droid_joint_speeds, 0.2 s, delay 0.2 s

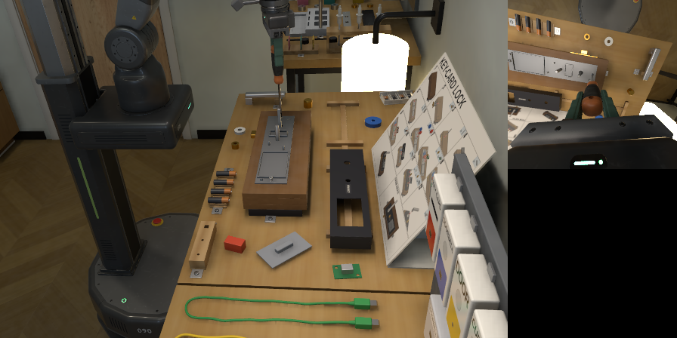R joints 1 22 98 0 60 164, 460 -73 238, 1 0 -100, -26 97 0, 31. Torso joints 486. Camera 584 -1263 721, -14 81 -56, 99 12 -8

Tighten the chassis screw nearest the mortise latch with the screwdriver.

[0.04, -0.08, -0.09, 0.00, 0.16, -0.25, 0.80, 0.000]
